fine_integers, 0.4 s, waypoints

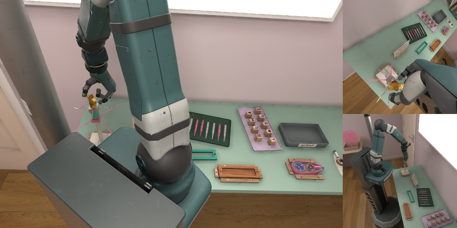R 184 394 285, -41 44 -80, 54 -59 -60, 28, tips 15 17 124, 15 76 126, 6 43 74. Base. Camera -183 -164 872, 58 37 -72, 59 -81 6
18353,39446,28455,-23487,-9211,3078,2761,1497,1716,12441,1475,7614,12564,643,4339,7413,0,0,0

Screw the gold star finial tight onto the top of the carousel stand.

18530,39932,28439,-18708,-18273,6073,2852,1532,1637,12439,1466,7592,12565,642,4343,7379,104,0,-5
